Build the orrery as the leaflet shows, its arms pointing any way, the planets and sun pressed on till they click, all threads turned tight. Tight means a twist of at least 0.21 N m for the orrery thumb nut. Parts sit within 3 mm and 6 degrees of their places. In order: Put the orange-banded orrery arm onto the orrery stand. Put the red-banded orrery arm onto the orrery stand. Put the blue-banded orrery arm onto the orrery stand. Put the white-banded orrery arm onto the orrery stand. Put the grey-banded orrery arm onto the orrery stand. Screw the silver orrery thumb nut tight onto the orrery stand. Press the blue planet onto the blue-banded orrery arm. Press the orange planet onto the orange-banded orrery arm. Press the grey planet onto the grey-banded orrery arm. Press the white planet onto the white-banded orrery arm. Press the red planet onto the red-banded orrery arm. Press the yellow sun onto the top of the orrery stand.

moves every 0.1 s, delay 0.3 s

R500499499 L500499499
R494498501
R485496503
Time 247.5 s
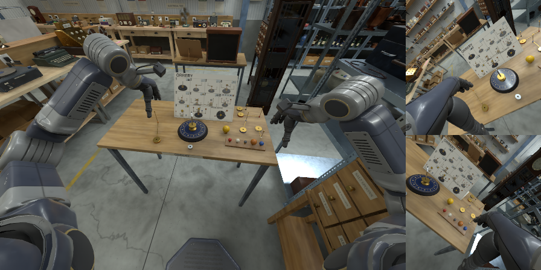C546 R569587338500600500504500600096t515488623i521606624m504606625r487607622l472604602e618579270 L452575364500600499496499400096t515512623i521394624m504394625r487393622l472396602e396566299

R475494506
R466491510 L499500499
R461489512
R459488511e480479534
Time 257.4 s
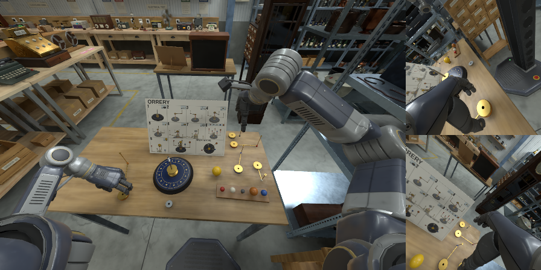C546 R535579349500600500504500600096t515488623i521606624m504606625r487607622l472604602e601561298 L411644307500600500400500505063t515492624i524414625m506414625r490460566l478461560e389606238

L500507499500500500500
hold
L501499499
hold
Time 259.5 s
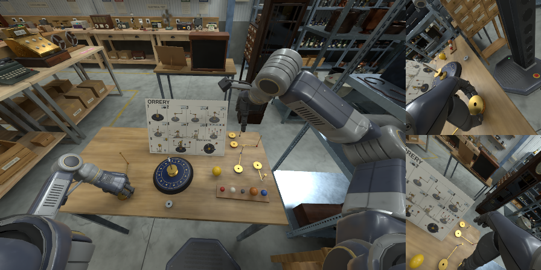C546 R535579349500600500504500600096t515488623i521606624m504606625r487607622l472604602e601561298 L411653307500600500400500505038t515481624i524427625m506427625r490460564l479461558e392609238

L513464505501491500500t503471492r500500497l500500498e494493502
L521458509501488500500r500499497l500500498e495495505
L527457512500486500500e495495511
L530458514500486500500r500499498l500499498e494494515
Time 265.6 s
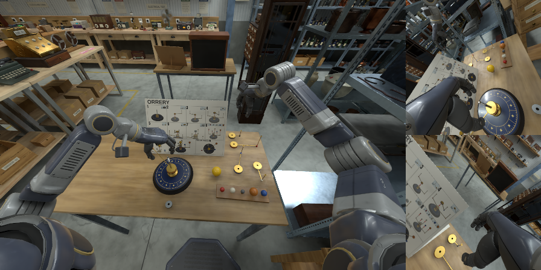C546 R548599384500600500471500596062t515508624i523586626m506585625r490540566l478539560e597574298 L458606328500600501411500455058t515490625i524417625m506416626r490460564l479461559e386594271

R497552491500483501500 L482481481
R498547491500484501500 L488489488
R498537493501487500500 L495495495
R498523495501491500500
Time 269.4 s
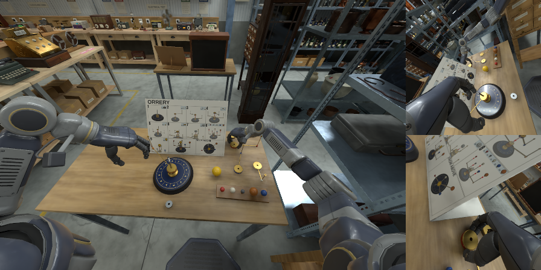C546 R546654380500600500433500574041t515517624i524574625m506572625r490540566l478539560e592600289 L443592313500600500411500455058t515490625i524417625m506416626r490460566l479461560e380589259

R500486499500498500500r500500497
R502472500500495500500l500500498
R508458500500490500500t503529492i498485496r500500497l500500498
R512449500500485500500
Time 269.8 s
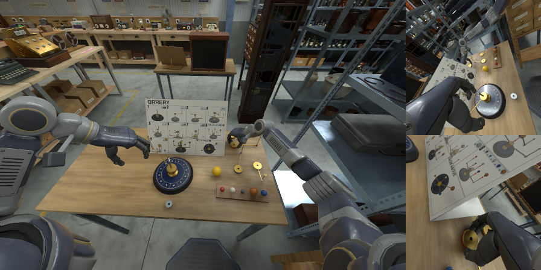C546 R546653380500600500433500574038t515520624i524573625m506571625r490540562l479540556e592600289 L443592313500600500411500455058t515490625i524417625m506416626r490460566l479461560e380589259

R514445499500483500500r500501497l500501498e506470514
R512445496500483500500e505469514
R504446491500484500500t504529492i498485497r500501498l500501498e503471513
R493448486499485500500e500474511
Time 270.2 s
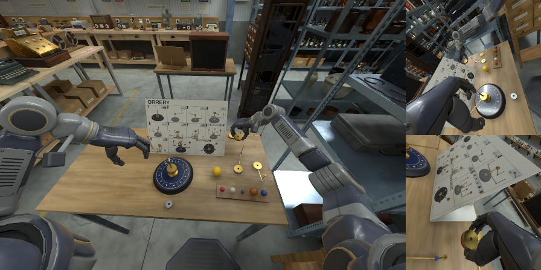C546 R550634380500600500421500561038t514519624i524573625m506571625r490540559l479540554e594593292 L443592313500600500411500455058t515490625i524417625m506416626r490460566l479461560e380589259

R481452482499485500500e497478510
R471458479500486500500r500501499l500501499e496481509
R464465476500487500500
R460470475499488500500
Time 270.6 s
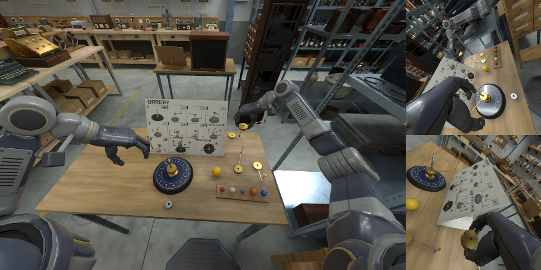C546 R549611376500600500409500541038t515519624i524573625m506571625r490541557l478541552e596581297 L443591313500600500411500455058t515490625i524417625m506416626r490460566l479461560e380589259

R457475475499489500500r499501499
R455479475500489500500
R454483475500490501500e484494511
R453486475500491501500e482492512
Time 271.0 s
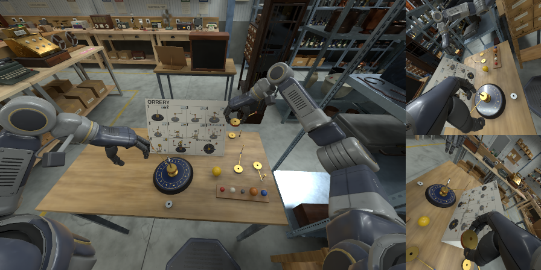C546 R533597366500600500402500522038t515519624i524573625m506571625r490542556l478542551e594575301 L443591313500600500411500455058t515490625i524417625m506416626r490460566l479461560e380589259

R452488475500491500500e479493512
R452491475500492500500e476495512
R451494475500493500500e474497511
R451497476500493500500e471497511
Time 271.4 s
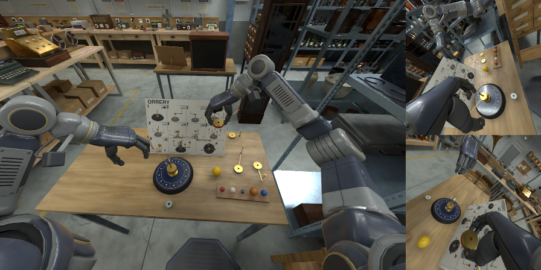C546 R513590356500600500400500507038t515519624i524573625m506571625r490543556l478542551e587572305 L443591313500600500411500455058t515490625i524417625m506416626r490460566l479461560e380589259

R452502476500494501500e471498510
R452506476500495501500e471500508
R453511477500496500500e470504506
R455518478500497500500e471507504
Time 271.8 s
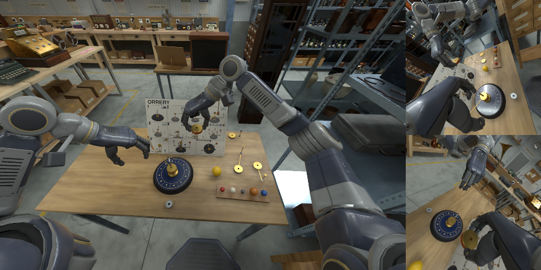C546 R491588345501600500400501495038t515519624i524573625m506571625r490543556l478542551e576570311 L443592313500600500411500455058t515490625i524417625m506416626r490460566l479461560e380589259

R462528481500497501500e476513501
R471534485e482516499
R483532491501499501500
R493526495
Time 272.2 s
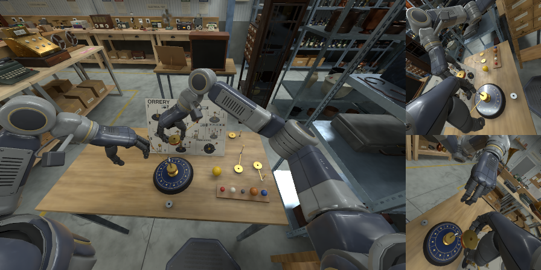C546 R470595336501600500401501490038t515519624i524573625m506571625r490543556l478542551e563571314 L443591313500600500411500455058t515490625i524417625m506416626r490460566l479461560e380589259

R499514497
R501503498500500500500
hold
R501498499
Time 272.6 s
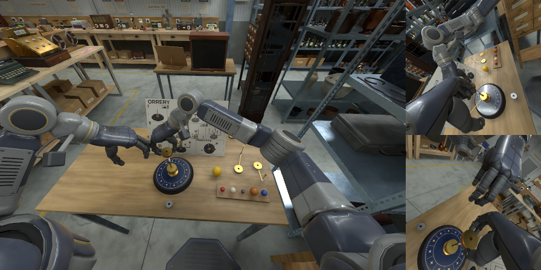C546 R463609333500600500401500488038t515519624i524573625m506571625r490543556l478542551e558578313 L443591313500600500411500455058t515490625i524417625m506416626r490460566l479461560e380589259

R501500500
R501505500
R500511500
R500512499
